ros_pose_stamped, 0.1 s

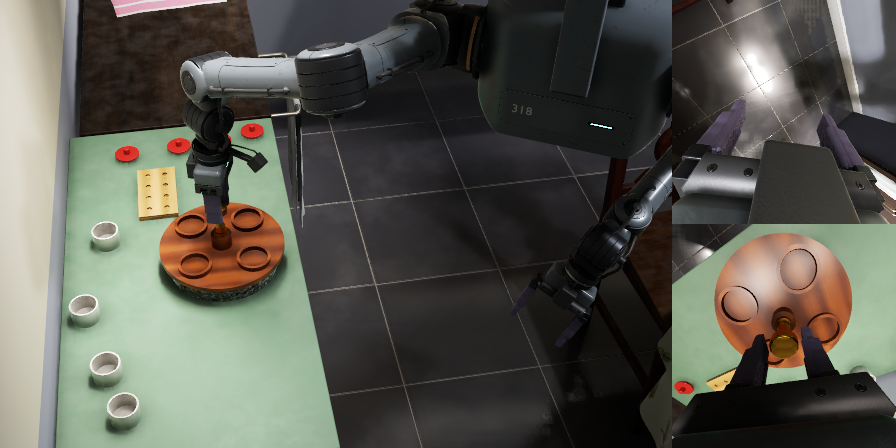R 283 -575 1003, 0 0 -100, 98 21 0, 43. L 161 34 789, 26 -38 -89, -15 -92 35, 94. Base. Camera 1464 86 2193, -69 -25 -68, -34 94 0
right_pose: {position: {x: 0.2827, y: -0.5746, z: 1.0035}, orientation: {x: 0.629, y: 0.778, z: 0.001, w: 0.002}}
right_gripper: {position: 0.0429}
left_pose: {position: {x: 0.1614, y: 0.0341, z: 0.7891}, orientation: {x: 0.970, y: -0.050, z: 0.146, w: 0.190}}
left_gripper: {position: 0.0940}
base: {forward: 0.0000, left: 0.0000, turn_left: 0.000}

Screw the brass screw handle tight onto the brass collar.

right_pose: {position: {x: 0.2828, y: -0.5745, z: 1.0033}, orientation: {x: 0.629, y: 0.778, z: 0.001, w: 0.002}}
right_gripper: {position: 0.0029}
left_pose: {position: {x: 0.1616, y: 0.0343, z: 0.7888}, orientation: {x: 0.970, y: -0.050, z: 0.146, w: 0.190}}
